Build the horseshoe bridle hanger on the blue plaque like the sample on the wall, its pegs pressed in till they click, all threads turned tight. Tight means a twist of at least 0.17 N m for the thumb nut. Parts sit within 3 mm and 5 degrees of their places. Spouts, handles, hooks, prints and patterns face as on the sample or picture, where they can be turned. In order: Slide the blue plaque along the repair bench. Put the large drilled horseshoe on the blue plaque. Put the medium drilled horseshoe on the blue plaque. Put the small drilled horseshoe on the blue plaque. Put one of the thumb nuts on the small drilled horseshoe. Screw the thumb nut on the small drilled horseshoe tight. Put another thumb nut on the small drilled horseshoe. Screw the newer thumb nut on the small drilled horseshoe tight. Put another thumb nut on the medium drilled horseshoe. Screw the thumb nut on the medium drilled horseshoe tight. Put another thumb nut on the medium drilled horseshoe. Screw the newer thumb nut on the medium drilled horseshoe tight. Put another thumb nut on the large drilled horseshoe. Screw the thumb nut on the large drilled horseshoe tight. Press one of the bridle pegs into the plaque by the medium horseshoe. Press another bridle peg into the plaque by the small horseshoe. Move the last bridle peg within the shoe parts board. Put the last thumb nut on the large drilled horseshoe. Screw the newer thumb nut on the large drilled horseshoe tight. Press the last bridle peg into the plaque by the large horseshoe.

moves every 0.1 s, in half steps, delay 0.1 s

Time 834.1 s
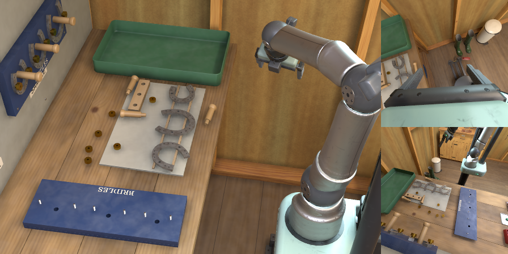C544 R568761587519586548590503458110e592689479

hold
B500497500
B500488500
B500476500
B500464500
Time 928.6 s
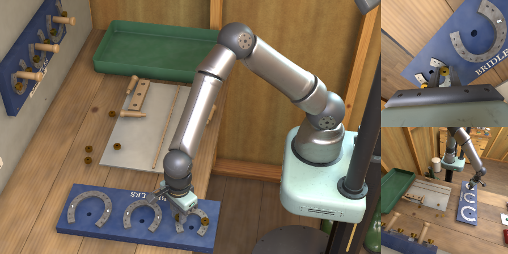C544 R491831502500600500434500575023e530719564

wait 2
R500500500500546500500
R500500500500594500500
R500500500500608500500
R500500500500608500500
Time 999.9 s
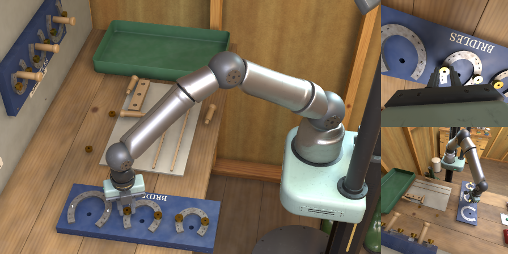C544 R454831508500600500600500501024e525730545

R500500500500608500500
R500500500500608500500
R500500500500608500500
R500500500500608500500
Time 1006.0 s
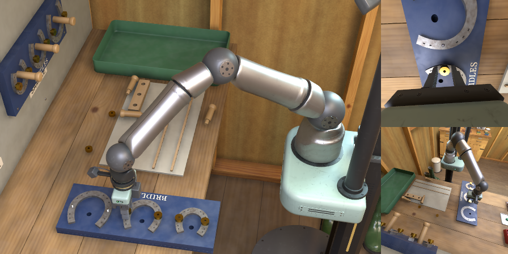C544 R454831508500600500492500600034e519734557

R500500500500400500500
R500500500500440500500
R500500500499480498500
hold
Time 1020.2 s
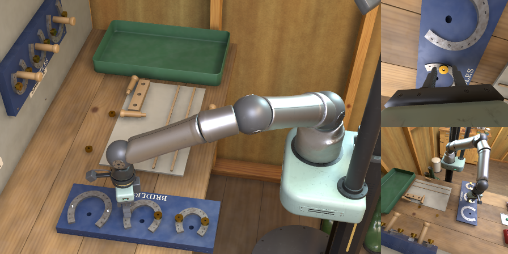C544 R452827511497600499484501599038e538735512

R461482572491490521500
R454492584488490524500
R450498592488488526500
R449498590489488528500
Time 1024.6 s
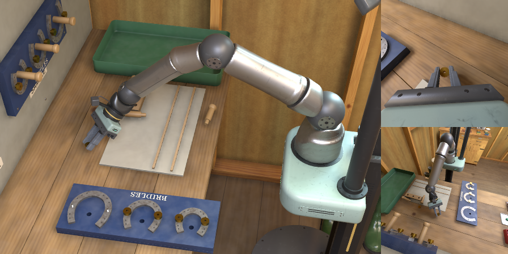C544 R415829574437569464450500587022e521732573

R532490401500488500500
R534492400500486500500
R532494403500486500500
R532494401500486500500
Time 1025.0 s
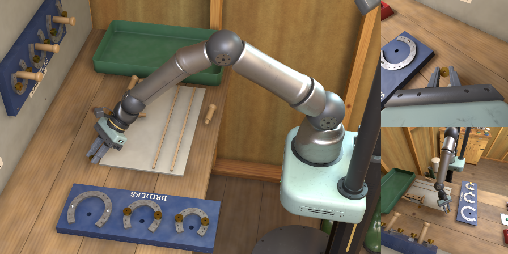C544 R424827550441569458441499581022e525726566

R534494400499486498500e513484462
R532494403499486498500e512486460
R532494403500486500500e514488465
R533494405498488501500e514488467
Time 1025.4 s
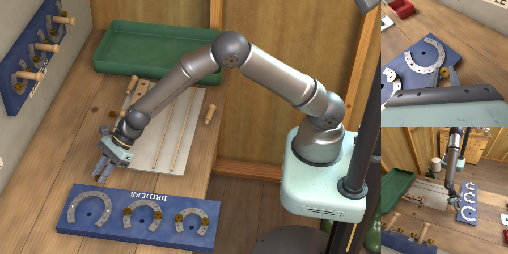C544 R430826530446569452434500575022e528722558

R531494411498488501500
R526496425500490500500
R517496448500492500500
R510498468
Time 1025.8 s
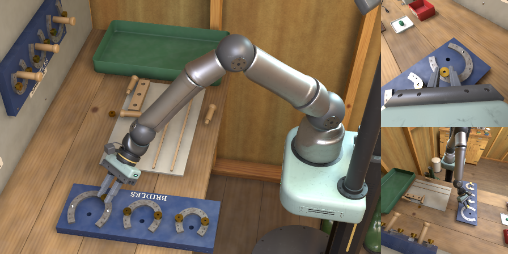C544 R437825512450569448428500569022e530721552

R503502487500498500500
R501504496
hold
hold
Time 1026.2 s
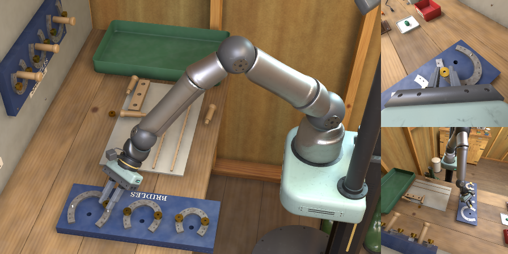C544 R438825509451569447427500568022e530721552

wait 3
R500506500
R500510500
R500512500
R500512500
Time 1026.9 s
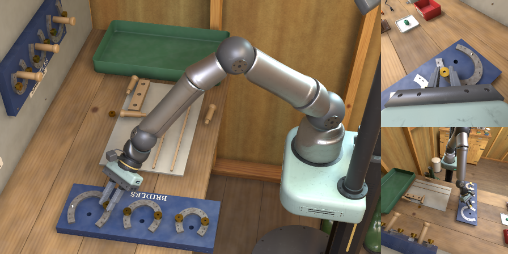C544 R438827509451569447427500568022e529722552

R500514500
R500514500
R500508500
hold
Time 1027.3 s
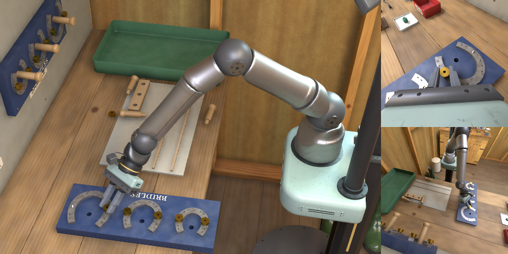C544 R438829509451569447427500568022e528723552

hold
R500502500500500500511
hold
hold
hold
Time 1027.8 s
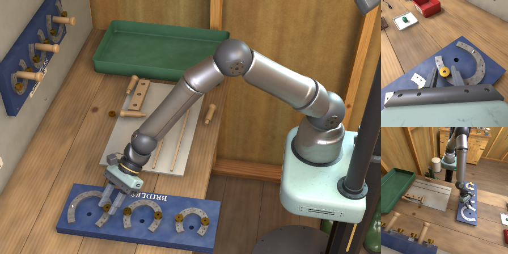C544 R438829509451569447427500568033e528723552

R500500500503500497500
R500500500508500492500
R499500498513500486500
R502502499520500480500
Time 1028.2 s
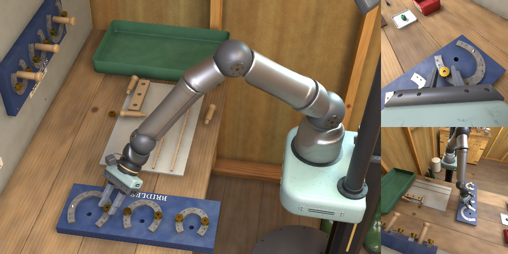C544 R438830509455575451427500568033e529723548

R502502501525500477500
R501502502527500476500
R501502502527500476500
R502502501525500477500
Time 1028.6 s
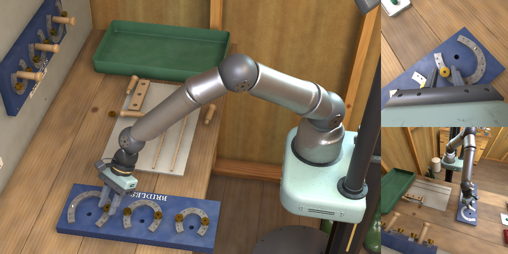C544 R438830510470590467426500568033e531728532

R502502501525502477500
R501502504526502475500
R503502503526500475500
R503502503525500477500
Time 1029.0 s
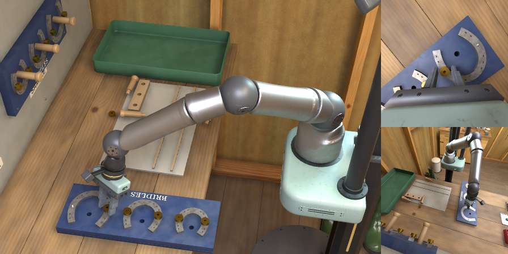C544 R438830510488598486427500568033e529738523

R502502501522500480500
R501502502516500483500
R501502502510476491500
R500502500505434497500
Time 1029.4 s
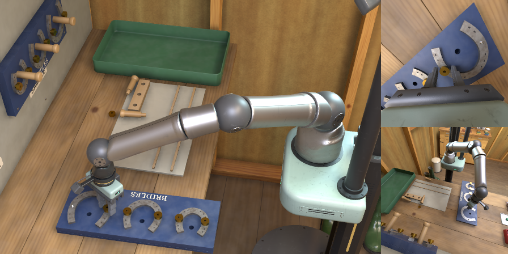C544 R439831511500600500422500562033e525746521

R500500500502406499500
R500500500500398500500
R502500499498398501500
R500500500498398501500
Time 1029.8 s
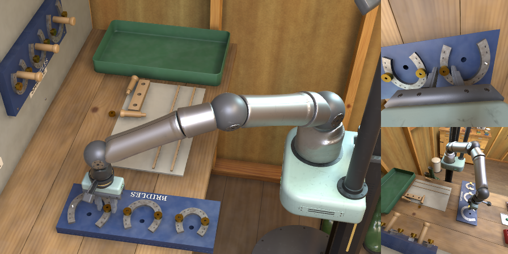C544 R439831511500600500400500492033e524745525

R498498501500398500500
R500500500500398500500
R500500500500396500500
R500500500500396500500
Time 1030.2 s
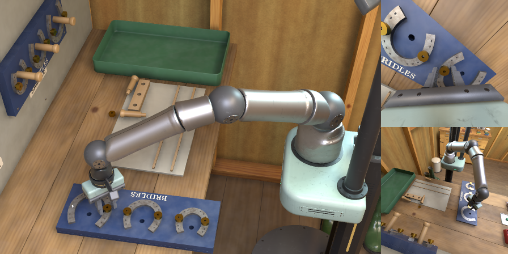C544 R439831511500600500429500430033e523743530

R500500500500398500500e495498514
R500500500500398500500
R500500500502396499500
R500500500500396500500
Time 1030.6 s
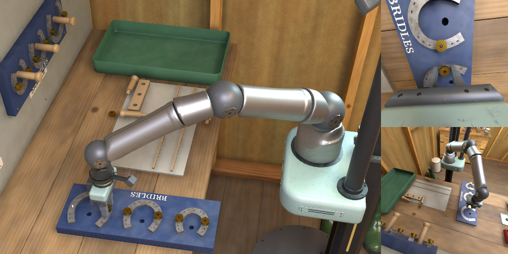C544 R439831511500600500501500400033e521742533

R500500500500398500500
R500500500500398500500
R500500500500398500500
R500500500500398500500
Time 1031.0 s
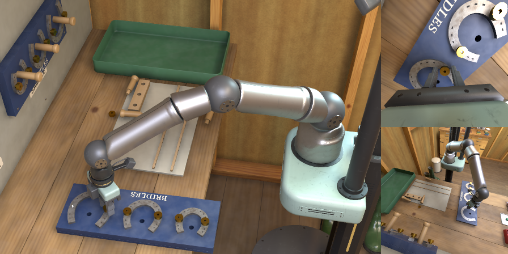C544 R439831511500600500579500438033e520742538

R502500499500398500500
R500502500500398500500
R500500500500396500500
R500500500500396500500
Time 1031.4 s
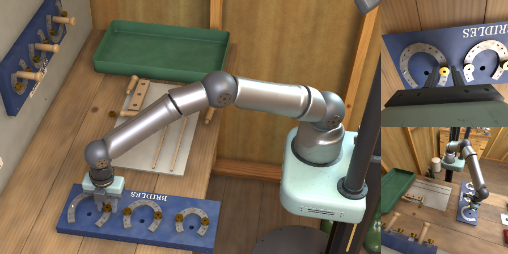C544 R439831511500600500600500503033e518742543

R500500500500398500500
R499500498500398500500
R500500500500398500500
R500500500500398500500
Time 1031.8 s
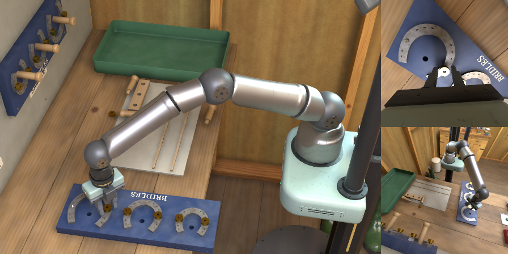C544 R439831511500600500560500580033e516743548

R500500500500420500500
R500500500500464500500
R500500500500492500500
hold
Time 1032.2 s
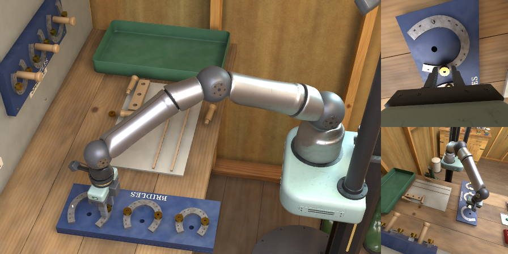C544 R439830511500600500528500596033e516744550

R500500500500500500467
hold
hold
hold
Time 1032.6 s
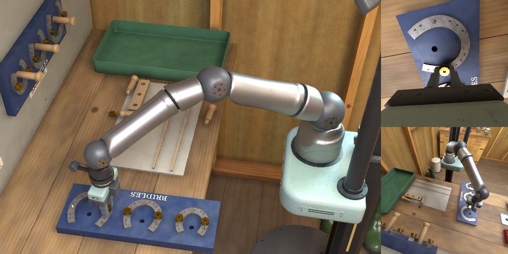C544 R439830511500600500527500596024e516744550

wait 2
R500500500500548500500e506492484
R500500500500594500500
R500500500500606500500
R500500500500608500500
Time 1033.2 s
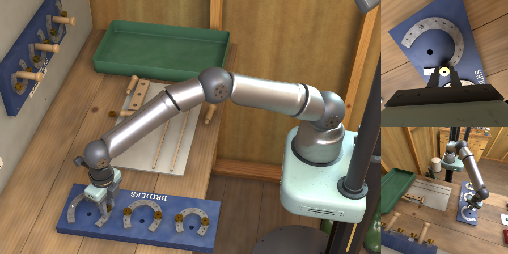C544 R439830511500600500567500574024e517743546

R500500500500608500500
R500500500500608500500
R500500500502608499500
R500500500500608500500
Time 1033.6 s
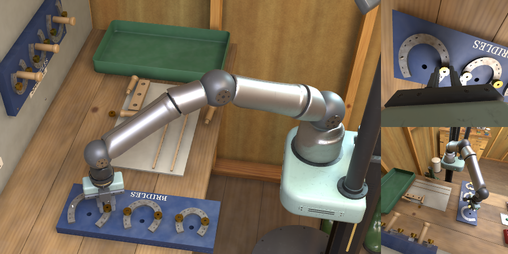C544 R439831511500600500600500500024e519742541

R500500500500608500500
R500500500500608500500
R500500500500608500500
R500500500502608499500
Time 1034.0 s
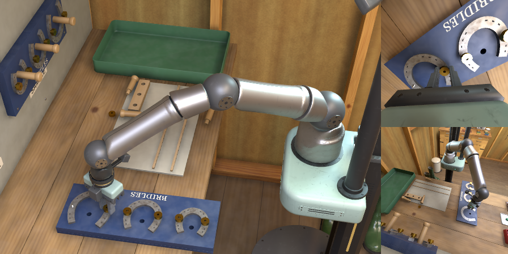C544 R439831511500600500567500426024e520741537

R500500500500608500500
R500500500500608500500
R500500500500608500500
R500500500500608500500
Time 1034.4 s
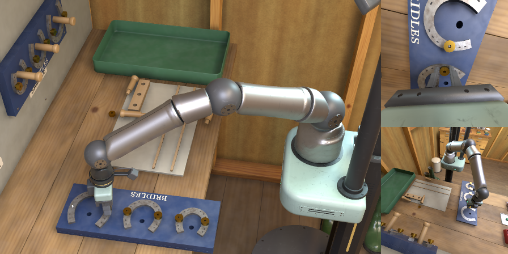C544 R439831511500600500479500402024e522742532

R500500500500608500500
R500500500500608500500
R500500500500608500500e507510473
R500500500500608500500
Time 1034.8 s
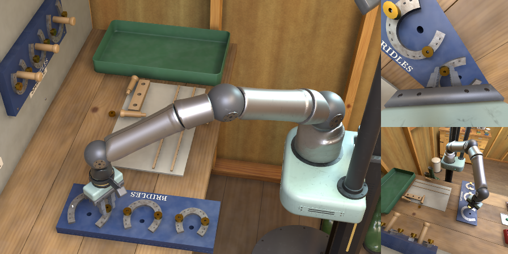C544 R439831511500600500419500441024e523744527

R500500500500608500500
R500500500500608500500
R500500500500610500500
R500500500500600500500
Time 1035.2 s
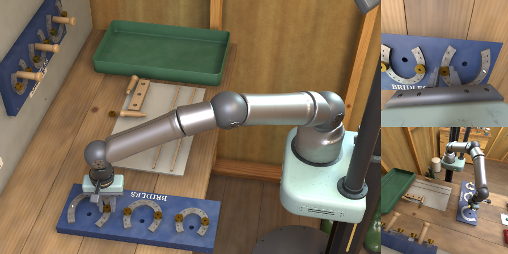C544 R439831511500600500402500521024e525746523

R500500500500562500500
hold
hold
R500500500500500500500
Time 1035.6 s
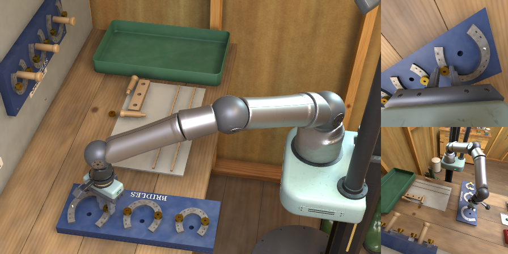C544 R439831511500600500417500556024e525746521

hold
R500500500500500500510
hold
R500500500500492500500
R500500500500454500500
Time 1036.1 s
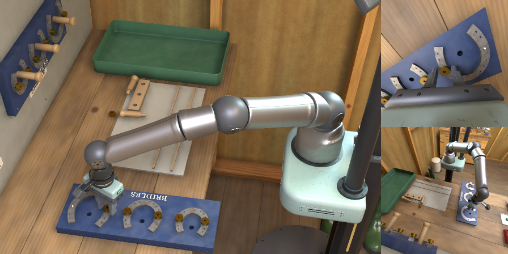C544 R439831511500600500417500555034e525746522

R500500500500412500500
R501500502500394500500
R501500502500392500500
R500500500500392500500
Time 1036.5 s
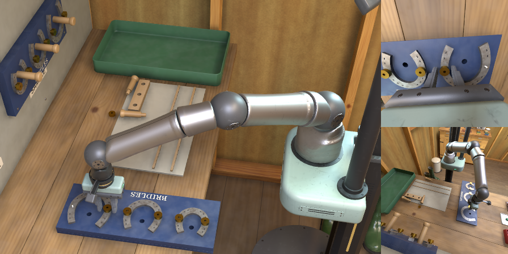C544 R439831511500600500400500492034e524744526

R500500500500392500500e495496514
R500500500500392500500
R500500500500392500500
R498500501500392500500
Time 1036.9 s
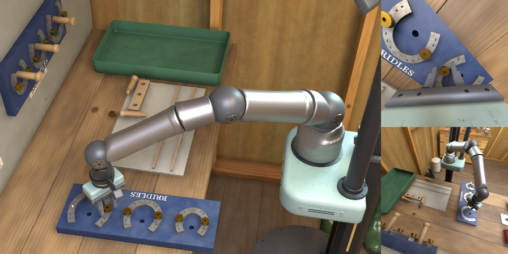C544 R439831511500600500439500421034e523743530

R498500501500392500500
R500500500500392500500
R500500500500392500500
R500500500500392500500
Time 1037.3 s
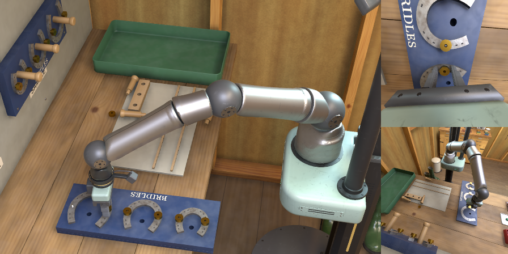C544 R439831511500600500518500402034e521742535

R502500499500392500500
R502500499500392500500
R500500500500392500500
R500500500500394500500
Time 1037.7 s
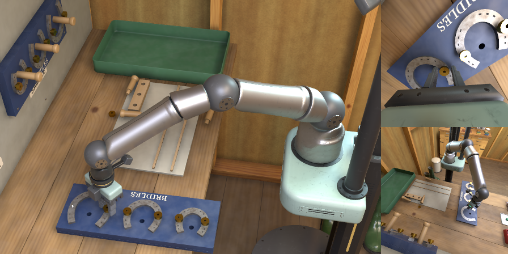C544 R439831511500600500585500448034e519742540

R500500500500394500500
R500500500500392500500
R500500500500392500500
R500500500500392500500
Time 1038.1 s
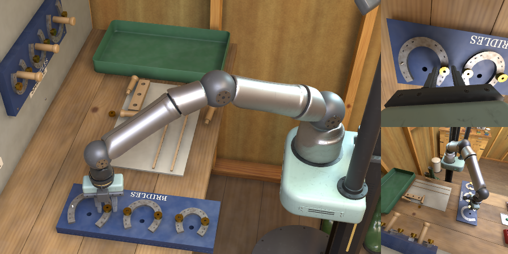C544 R439831511500600500593500537034e517743545

R500500500500390500500
R500500500500392500500e495502514
R500500500500400500500
R500500500500438500500
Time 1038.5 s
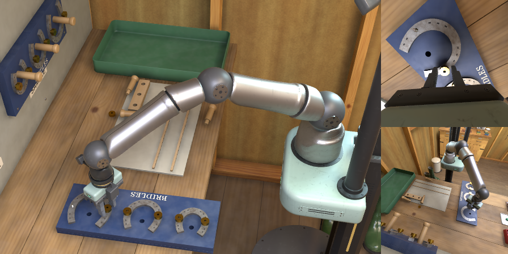C544 R439831510500600500536500593034e516743548

R500502500500480500500
hold
R500500500500502500466
hold
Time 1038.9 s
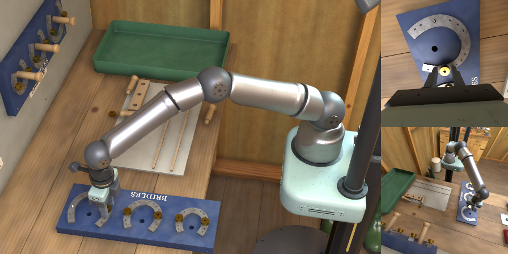C544 R439831511500600500528500596032e516744549

hold
hold
R500500500498508501500
R500500500500546500500
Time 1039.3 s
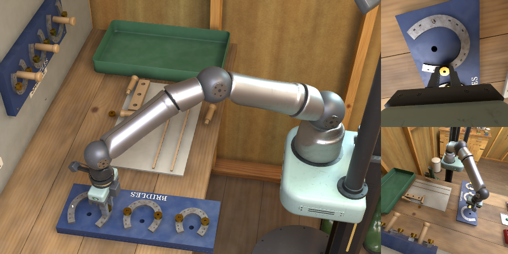C544 R439831511500600500529500596022e516743549

R500500500500586500500
R500500500500604500500
R500500500500608500500
R500500500500608500500
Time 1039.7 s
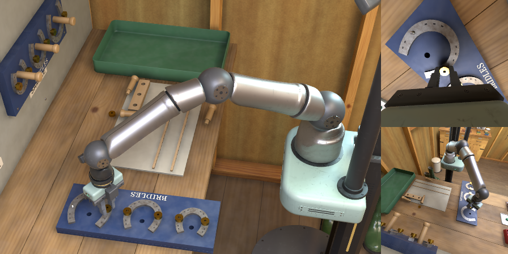C544 R439831511500600500581500559022e517742545

R500500500500608500500
R500500500502608499500
R500500500502608499500
R500500500500608500500
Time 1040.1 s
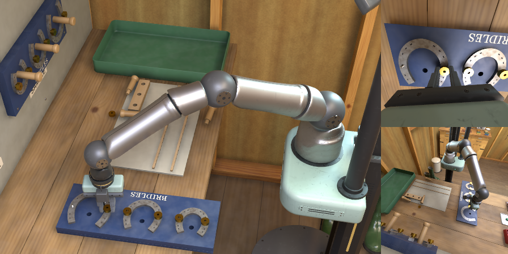C544 R439831511500600500595500469022e519742540

R500500500500608500500
R500500500500608500500
R500500500500608500500
R500500500500608500500
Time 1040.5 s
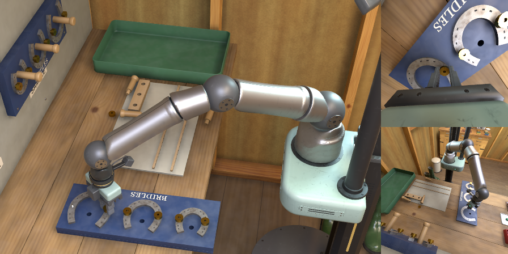C544 R439831511500600500550500413022e520742536

R500500500500608500500
R500500500500608500500e509506473
R500500500500608500500
R500500500500608500500
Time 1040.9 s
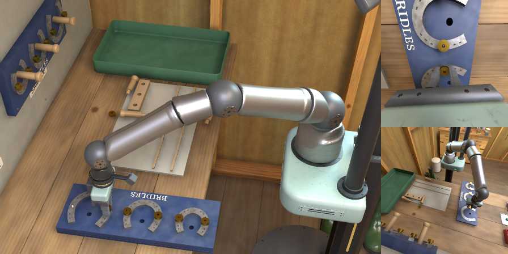C544 R439831511500600500469500405022e522743530

R500500500500610500500
R500500500500610500500
R500500500500608500500
R500500500500606500500
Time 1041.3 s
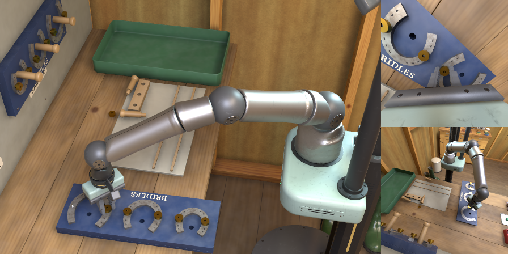C544 R439831511500600500408500460022e524744526

R500500500500608500500
R500500500500610500500
R500500500500602500500
R500500500500562500500
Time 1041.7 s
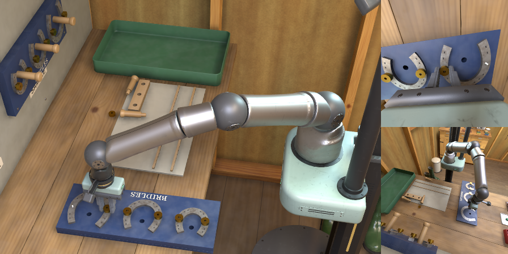C544 R439831511500600500409500540022e525746522

hold
hold
hold
R500500500500500500511
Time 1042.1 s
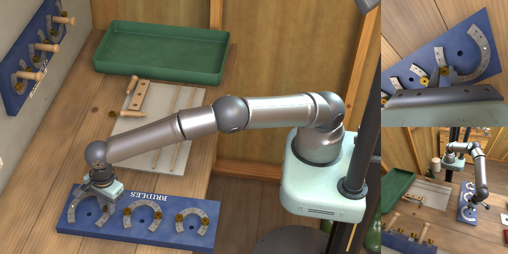C544 R439831511500600500417500556022e525746522

hold
hold
hold
R500500500500474500500
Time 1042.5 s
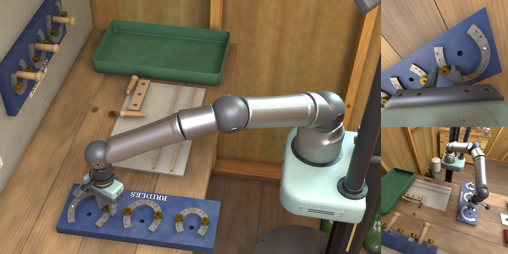C544 R439831511500600500415500553033e525746522

R500500500500430500500
R500500500500402500500
R498500501500394500500e495496514
R500498500500392500500
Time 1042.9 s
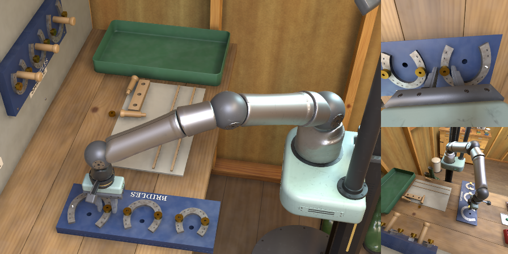C544 R439831510500600500400500493033e524745525

R501500502502392499500
R501500502500392500500
R500500500500392500500
R500500500500392500500
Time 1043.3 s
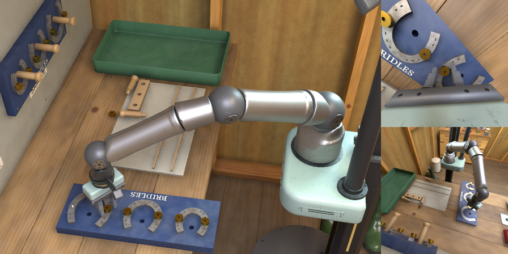C544 R439831511500600500439500421033e523743529

R499500498500392500500
R500500500500392500500
R500500500500392500500
R500500500500392500500
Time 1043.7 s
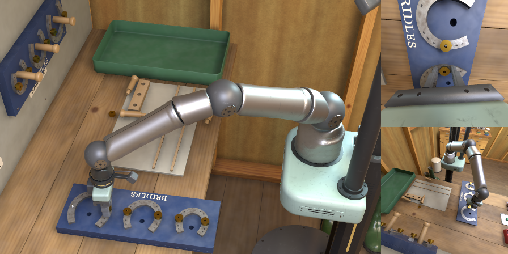C544 R439831511500600500528500404033e521742534

R500500500500392500500
R500500500502392499500
R500500500502392499500
R500500500500394500500
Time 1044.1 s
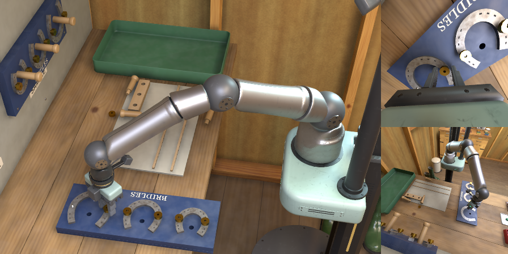C544 R439831510500600500585501448033e519742539

R501500502500392500500e494500516
R500500500500392500500
R500500500499392498500
R500500500500392500500
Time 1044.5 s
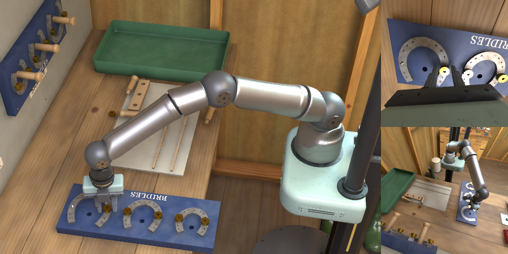C544 R439831511500600500596500528033e518743543

R500500500500392500500
R500500500500392500500
R500502500500392500500
R500500500500418500500
